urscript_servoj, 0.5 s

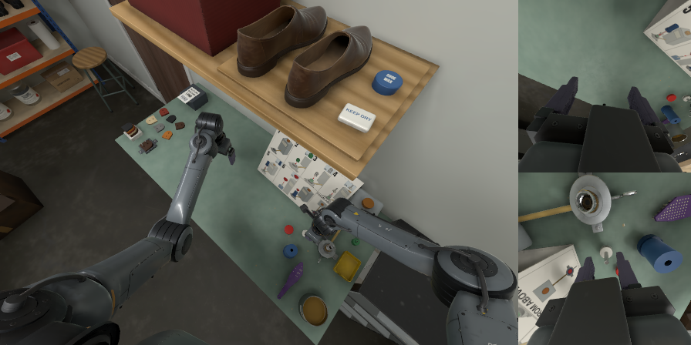R joints 68 19 -120 76 -50 -12 -101, 432 -131 57, 0 0 -100, -94 34 0, 43. L joints 23 4 7 80 2 -103 -10, 553 326 209, 0 0 -100, 0 -100 0, 94. Torso joints 702. Base. Camera 217 23 934, 41 16 -90, 37 -93 0
servoj([1.1864, 0.3255, -2.0862, 1.3282, -0.8706, -0.2127, -1.7681]) # right
rq_move(139) # right
servoj([0.3931, 0.0629, 0.1305, 1.4039, 0.0355, -1.8015, -0.1789]) # left
rq_move(0) # left
set_torso([0.702])
set_base([0.000, 0.000, 0.0000])

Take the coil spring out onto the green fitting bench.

servoj([1.2432, 0.5618, -2.1440, 1.5245, -0.8120, -0.2427, -1.8416]) # right
servoj([0.3929, 0.0635, 0.1302, 1.4018, 0.0353, -1.7995, -0.1789]) # left
set_torso([0.703])
set_base([0.000, 0.000, -0.0002])
